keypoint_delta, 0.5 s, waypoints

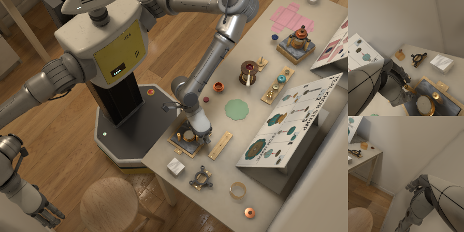R -488 1058 222, 0 100 0, 71 0 -70, 104, tips 9 -10 133, 25 112 135, 7 113 135, -11 113 131. L -5 1227 512, -2 100 0, -58 -1 81, 23, tips 15 -31 134, 25 -71 135, 6 -70 135, -11 -45 67. Base. Camera 1301, -7 89 44, 100 8 0

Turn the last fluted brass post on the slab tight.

R500500500500501499500500499 L497501500491500458517499541t500499500i500500500m500500500r500502503 B500500500
